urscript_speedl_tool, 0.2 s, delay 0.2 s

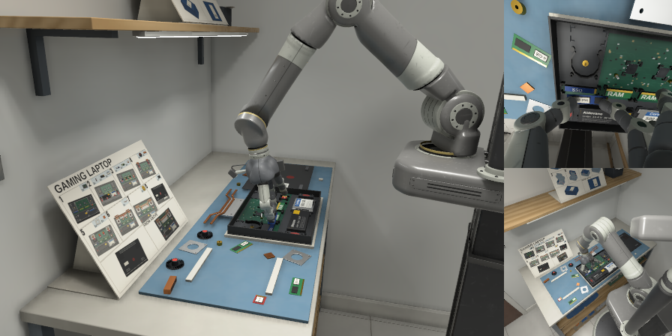R 70 512 1125, 23 97 -2, 16 -1 99, 38, tips 0 -32 176, 30 117 163, 0 30 178, -30 119 162. Base. Camera 593, 1 32 95, 100 -2 0

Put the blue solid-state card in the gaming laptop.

speedl(in_tool([0.009, -0.005, 0.028, 0.00, 0.00, 0.00]), a=5)
rq_move(215)
set_thumb([0.000, 0.000, 0.000])
set_index([0.000, 0.000, 0.000])
set_middle([0.000, 0.000, 0.000])
set_ring([0.000, 0.000, 0.000])
set_base([0.000, 0.000, 0.00])
